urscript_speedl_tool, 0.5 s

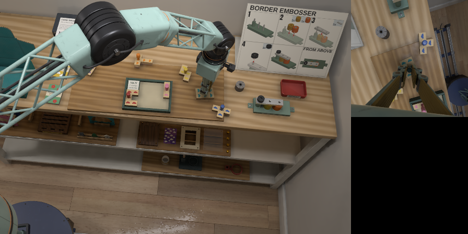R 199 1316 799, 0 100 0, -48 0 -88, 15. Base. Camera 1375, 5 89 45, 100 -5 0

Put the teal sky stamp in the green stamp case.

speedl(in_tool([-0.019, 0.009, -0.065, 0.00, 0.00, -0.12]), a=5)
rq_move(243)
set_base([0.000, 0.000, 0.000])
